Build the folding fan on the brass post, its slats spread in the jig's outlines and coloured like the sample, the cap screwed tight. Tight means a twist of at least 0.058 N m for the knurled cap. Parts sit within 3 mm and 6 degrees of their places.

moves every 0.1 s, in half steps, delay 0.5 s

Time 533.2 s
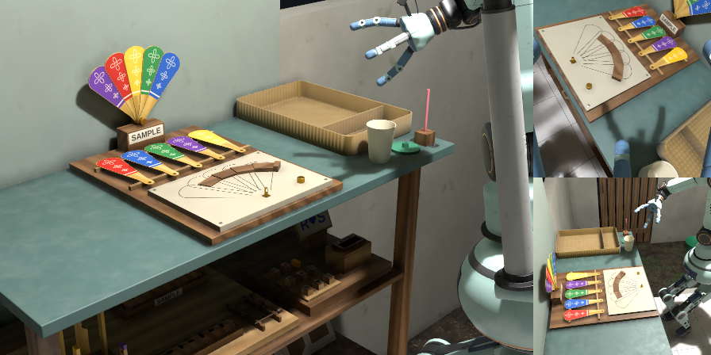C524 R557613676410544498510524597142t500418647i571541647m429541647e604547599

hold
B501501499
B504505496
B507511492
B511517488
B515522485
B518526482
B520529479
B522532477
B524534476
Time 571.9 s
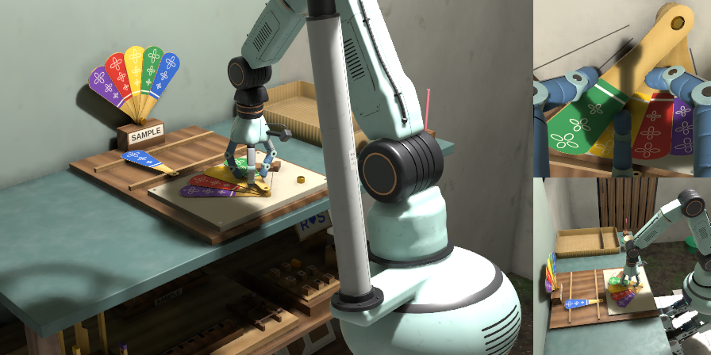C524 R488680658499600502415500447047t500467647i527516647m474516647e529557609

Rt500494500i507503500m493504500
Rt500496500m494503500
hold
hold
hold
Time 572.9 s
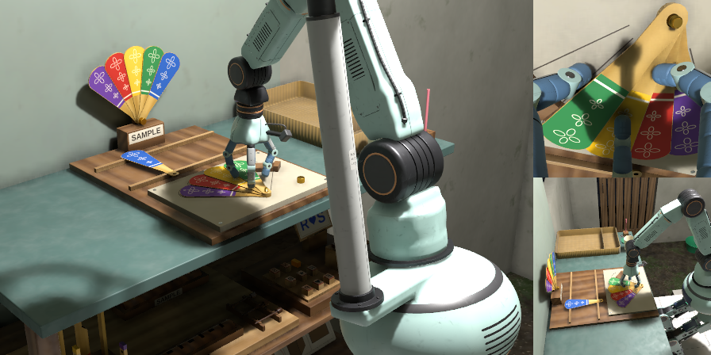C524 R488680658499600502415500447061t500461647i533519647m467520647e529557609

R404502546500484500500
R402504547500484500500
R404504546500484500500
R406502546500484500500
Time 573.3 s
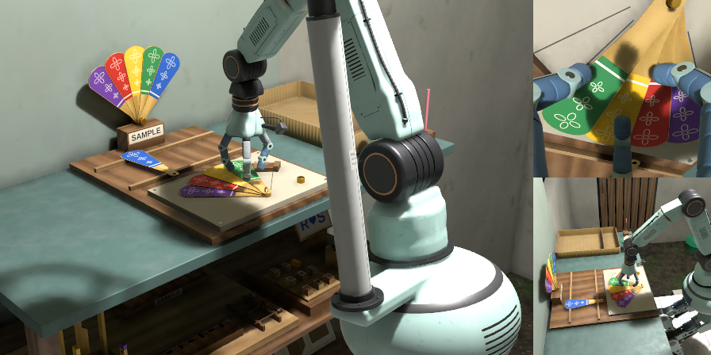C524 R482675661499600502417500444062t500461647i534519647m467520647e528558609

R406502546501486502500
R404504546501486502500
R406504546501484502500
R406506546501484502500
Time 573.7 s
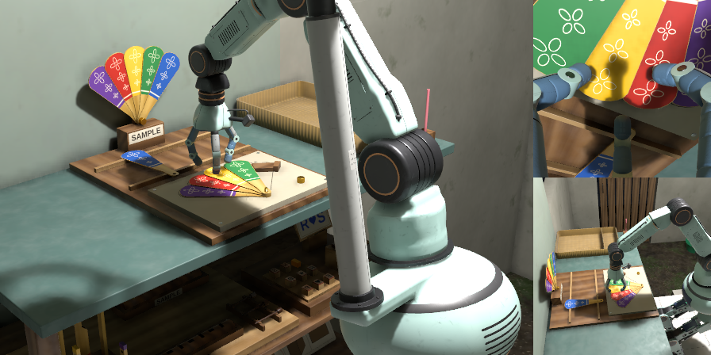C524 R464676670500600501424500435062t500461647i534519647m467520647e519566616

R422514538501488502500
R446520526501492502500
R471514514501496502500
R489504506
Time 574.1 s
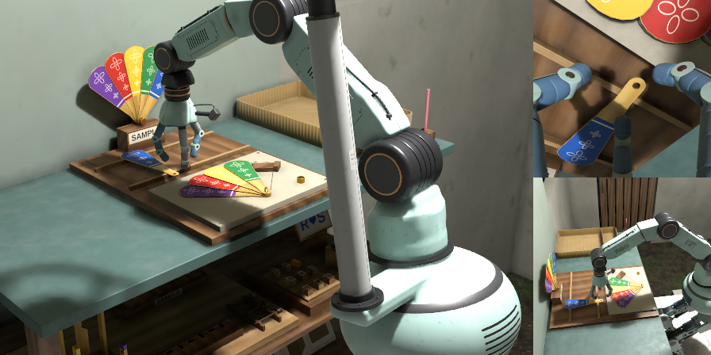C524 R444676680500600500431500427062t500461647i534519647m467520647e506580625

hold
hold
hold
R500520500t500506500i491495500m509494500
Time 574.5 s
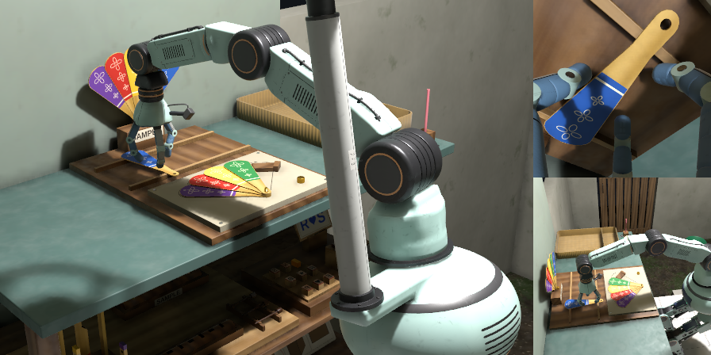C524 R429680687500600500438500422062t500461647i534519647m467520647e495600631

R500536500
R500528500t500506500i496497500m505497500
Rt500506500i496498500m504498500
Rt500505499i497498499m503497499
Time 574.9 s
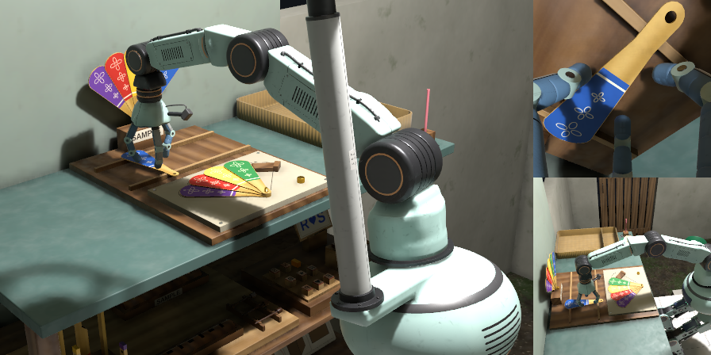C524 R428680687499600500438499422062t500461647i534519647m467520647e494602632

hold
Rt500503498i498497499m503496498
hold
R500498500
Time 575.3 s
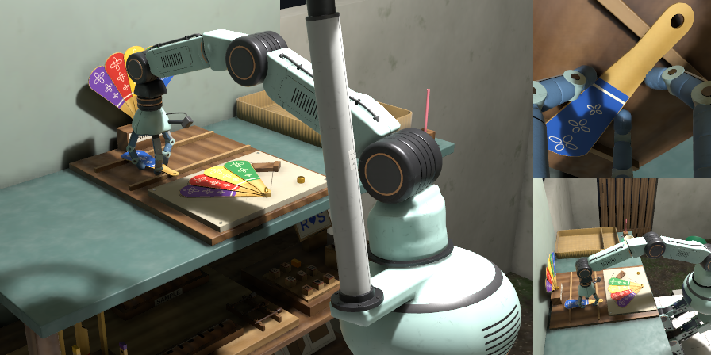C524 R428685687499600500438500422048t500466647i527516647m474516647e494604632

R500484500m500497499
R504466499
R524456490500506500500
R550456479500514500500
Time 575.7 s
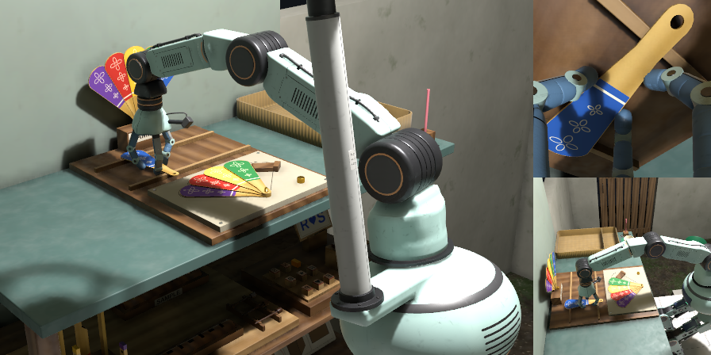C524 R428685687499600500438500422045t500467647i525516646m475516646e494604632

R572470470500522500500
R587490465500526500500
R591500464502526499500
R591502462502526499500
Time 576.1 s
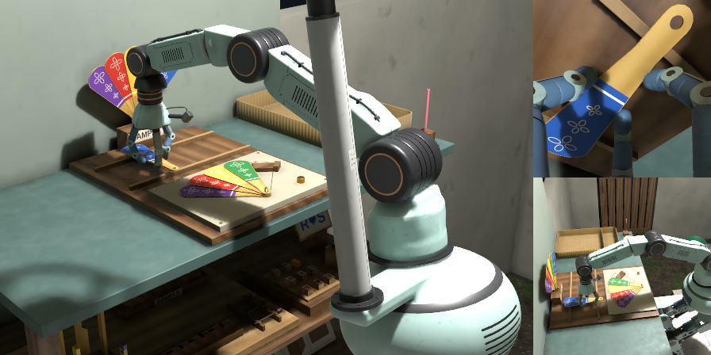C524 R429680687499600500437500422045t500466647i525515646m475515646e494602632

R591502462500528500500
R591500462500528500500i500498499m500497500
R591500464499526498500
R591502464501526497500i499498499m502498499
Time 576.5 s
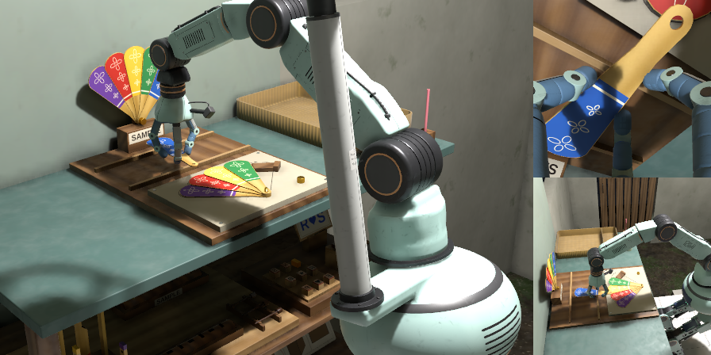C524 R448675679498600501424500435045t500466647i525515646m475515646e508579624

R591502462502528499500
R591500462500528500500
R582500467499524498500
R570504471499520498500
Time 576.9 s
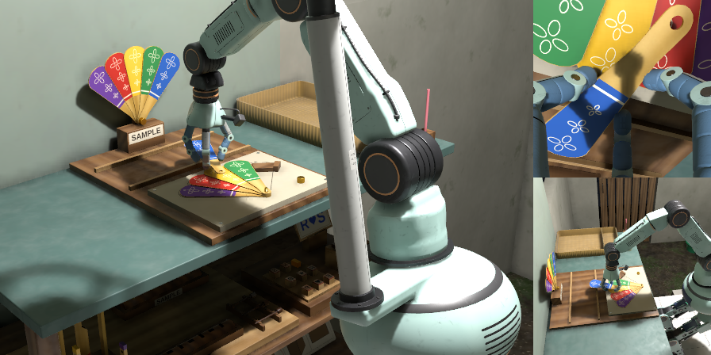C524 R467675671498600503412500452046t500466647i525515646m474515646e519566617

R548510480500514500500
R528514489500508500500
R511510496499504498500
hold
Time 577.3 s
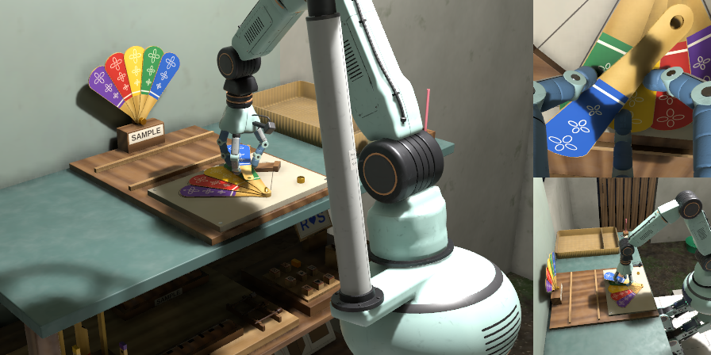C524 R484676664498600504405500469045t500466647i525515646m476515646e527559611

hold
hold
R500500500
hold
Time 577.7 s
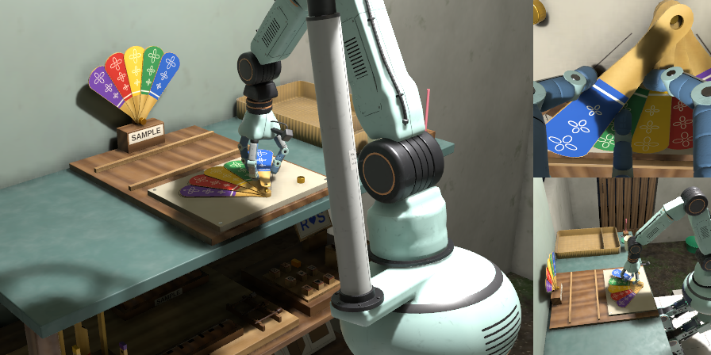C524 R494678660499600504402500478045t500466647i525515646m476515646e532556607

hold
R500504500
R500510500m500497500
hold
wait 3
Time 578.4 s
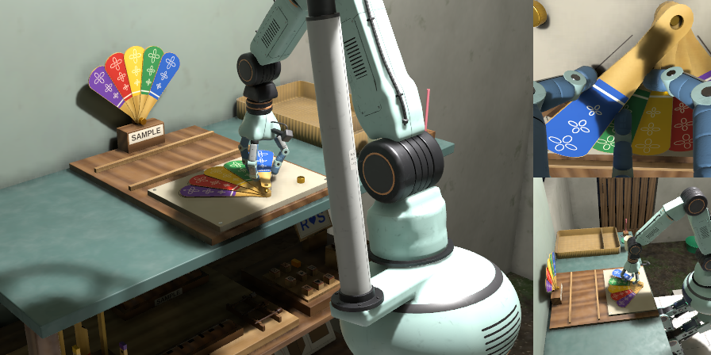C524 R494678660499600504402500478045t500466647i525515646m476515646e532556607

hold
hold
hold
hold
hold
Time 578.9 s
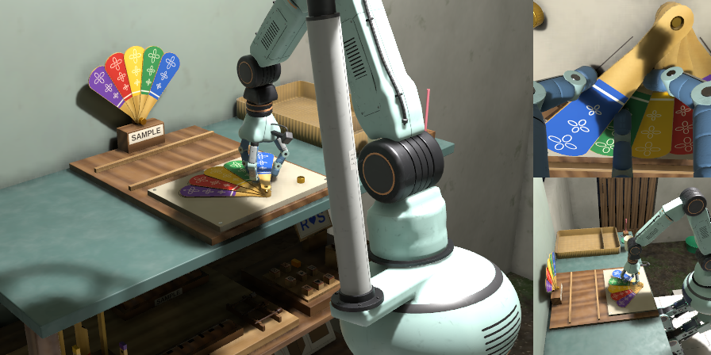C524 R494679660499600504402500478045t500466647i525515646m475515646e532556608

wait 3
Rt500502500i499499500m501499500
Rt500501500i499500500m501500500
Rt500498500i502501500m498501500
Rt500496500i504502500m496502500
Rt500494500i508503500m492503500
Rt500497500
Ri505502501
hold
hold
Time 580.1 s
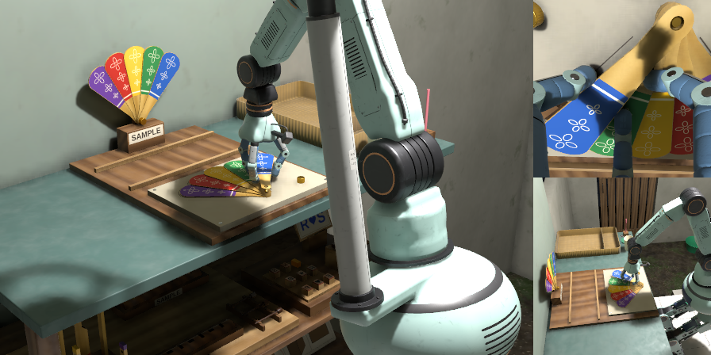C524 R494679660499600504402500478048t500465647i525516646m474516646e532556608

hold
R506482498500496500500t500512500i490494500m510494501
R515464499500492500500t500513500
R532472502500482500500t500513500i489494500m510494500
R549492503497472499500t500503499i496498499m504498499
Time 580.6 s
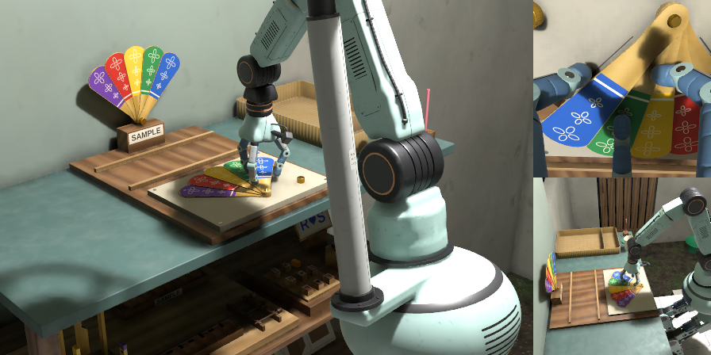C524 R494679660499600504402500478061t500461647i533519647m467519646e532556608

R558500504497466497500t500506498i492495497m508496497
R560502503497466497500t500502499i498499499m502499499
R558500502497466499500t500505499i495497499m505497499
R558502502497466499500t500506498i493496497m507496497
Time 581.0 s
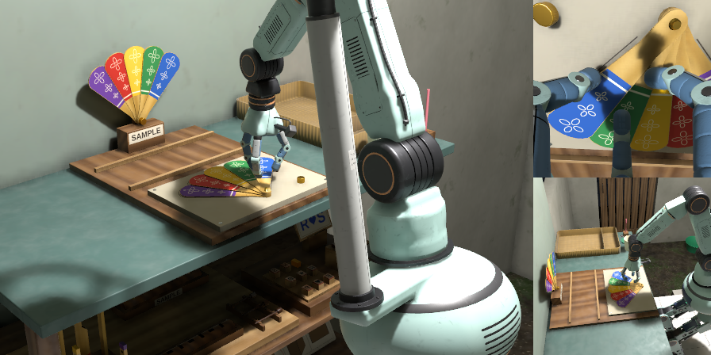C524 R497674660499600504404500471039t500473647i524514647m476514647e535554604

R547510503497472499500t500500501i501500501m500500501
R534518501497480499500t500500501i499500500m501500500
R517514501499490498500t500497502i504502503m496502503
Rt500498501
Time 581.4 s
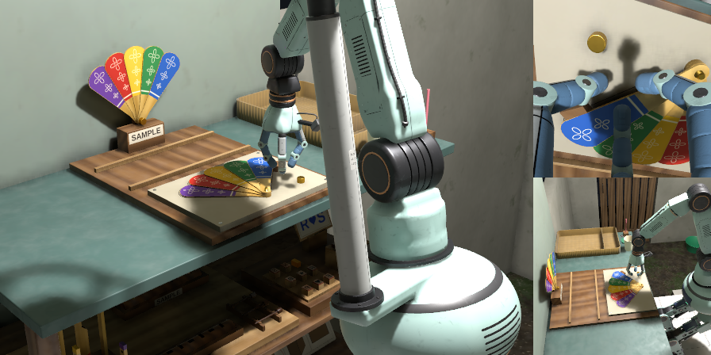C524 R510674661499600502415500448029t500477646i519511645m480511645e539553603

Rm498501501
R500500500
hold
hold
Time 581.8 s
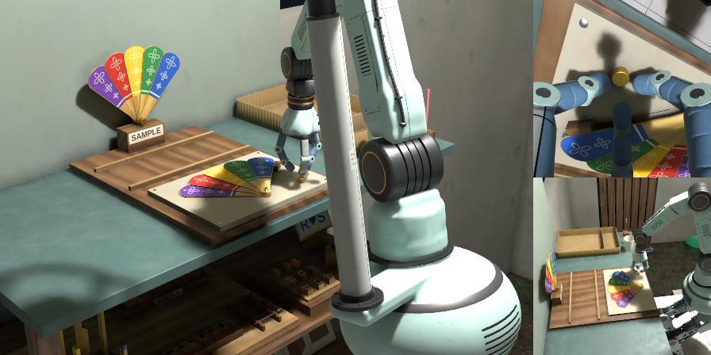C524 R517677661499600500424499435025t500479646i517510645m483510645e540552603

hold
R500510500
R500522500
R500524500
R500518500
R500510500
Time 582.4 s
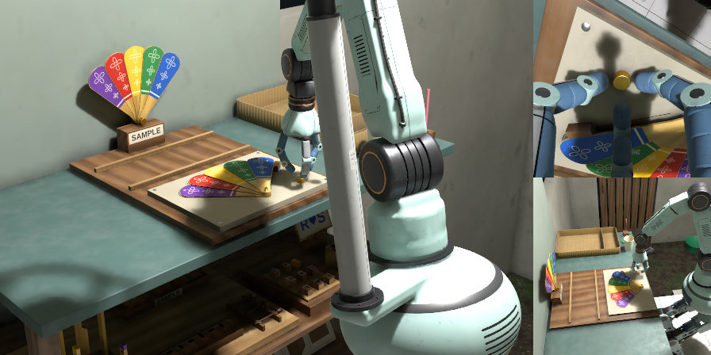C524 R518677661500600500424500435029t500477647i519511647m481511646e540553604

hold
hold
hold
Rt500505500i495497500m504498500
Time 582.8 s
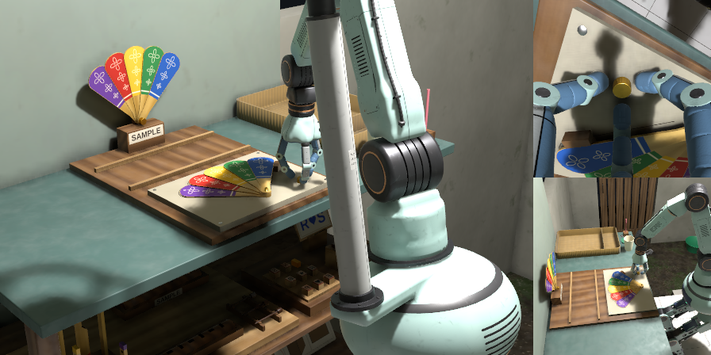C524 R518682661500600500424500435029t500477647i519511647m481511646e539554607

hold
Rt500505500i495497500m504498500
Rt500505500i495497500m504497500
Rt500505500i495497500m504497500
Rt500505500i495497500m504497500
Rt500502499i497498498m503499499
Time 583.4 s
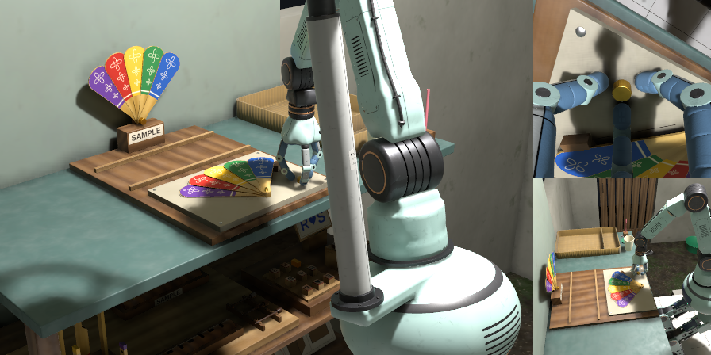C524 R518682661500600500424500435027t500478647i519511647m481511647e538554607

Rt500505497i493496495m506497496
hold
Ri494497497
Rt500504498
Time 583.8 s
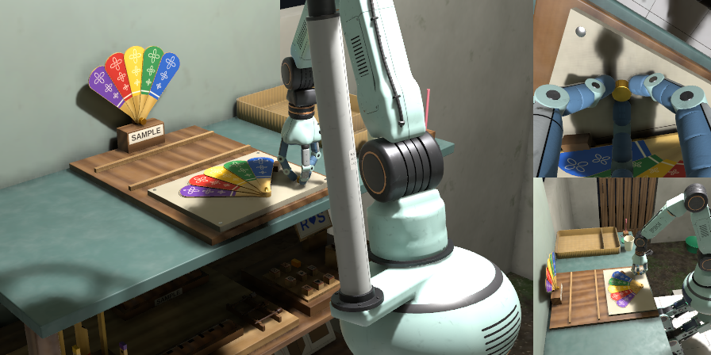C524 R518682661500600500424500435015t500485647i513507648m485508647e538554607

hold
hold
R500478500
R497458499500496500500
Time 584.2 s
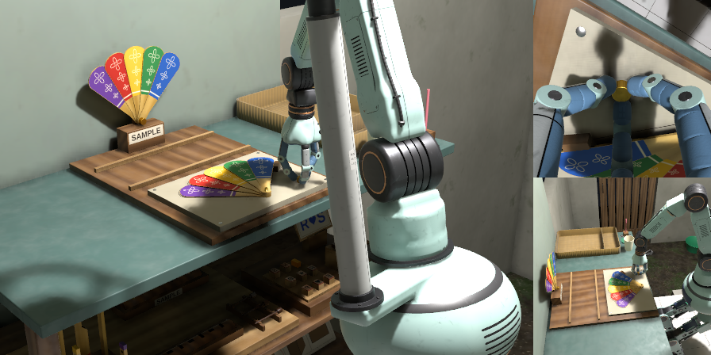C524 R518682661500600500424500435014t500485647i512507646m486508646e538554607

R488460489500484500500
R479474482500474500500
R476488478500468500500
R475496477498464501500
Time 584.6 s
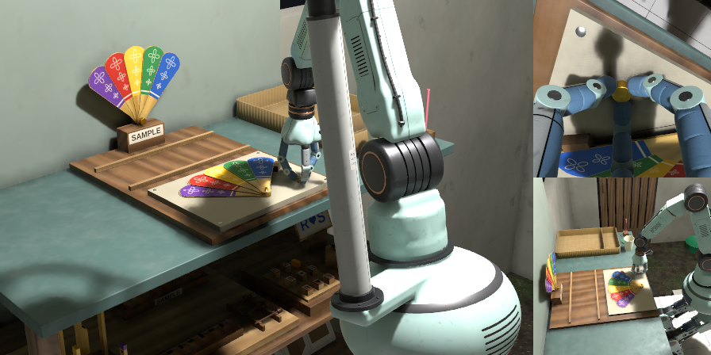C524 R518682661500600500424500435014t500485646i512507647m486508646e539554606

R475500475497464499500
R473500475500466500500
R474500477500466500500
R474500477500466500500
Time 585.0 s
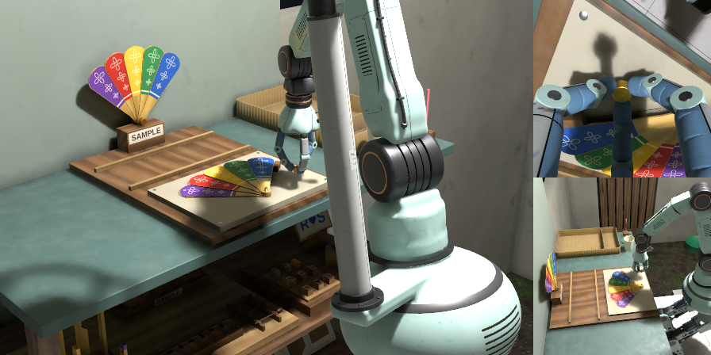C524 R515674659500600501431500428014t500485646i512507647m486508646e540552601

R474502477498464501500
R474502477498464501500
R474500477500466500500
R474500477501466502500
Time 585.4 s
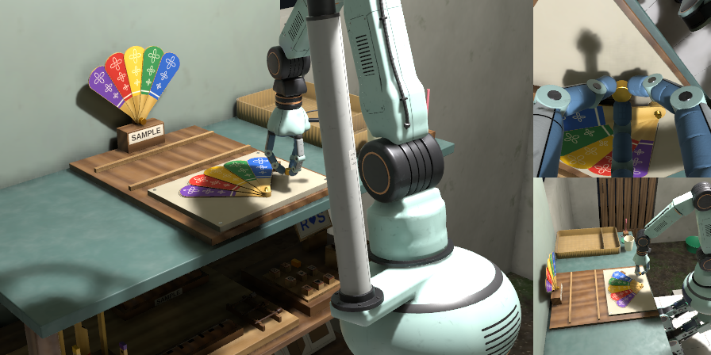C524 R509674653500600500455500411014t500485646i512507647m486508646e540551598

R475500477499466503500
R479502480498470501500m504496498
R485508486500478500500
R491512490500486500500
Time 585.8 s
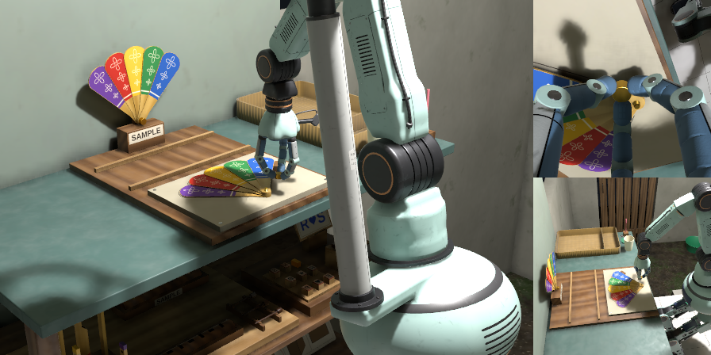C524 R503674648500600500481500402014t500485646i512507647m486508646e540551597

R494508496
hold
R500500500
hold
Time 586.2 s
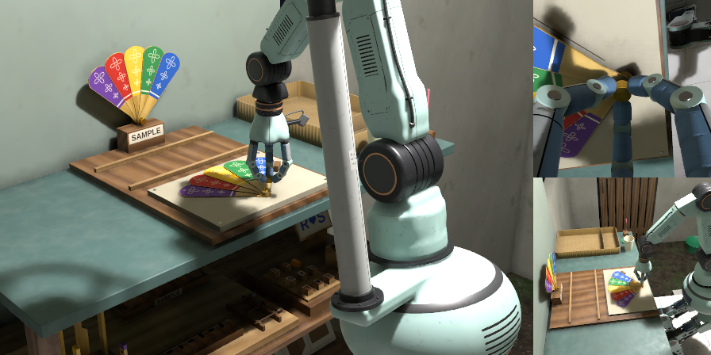C524 R498674644500600500502500400014t500485646i512507647m486508646e539551597

hold
hold
hold
R502500499
